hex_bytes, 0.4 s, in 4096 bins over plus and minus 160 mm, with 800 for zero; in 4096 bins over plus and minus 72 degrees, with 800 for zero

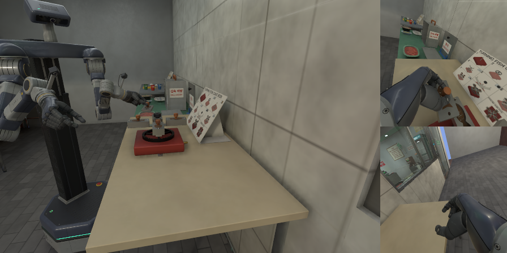R -389 202 629, 81 58 7, 8 0 -100, 23, tips 15 21 125, 15 74 126, 6 44 74, -10 40 66, -21 39 60. L -262 240 1123, 82 57 5, 6 0 -100, 8, tips 15 -30 124, 15 -62 125, 6 -45 63, -10 -42 56, -22 -42 51. Base. Camera 443, 0 33 95, 100 0 0

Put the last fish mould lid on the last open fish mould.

7F980A7FB802802803C2F80080080080080080080080080080080080080080080077CAA27B78827F87A6FFF800800800800800800800800800800800800800800800800800800
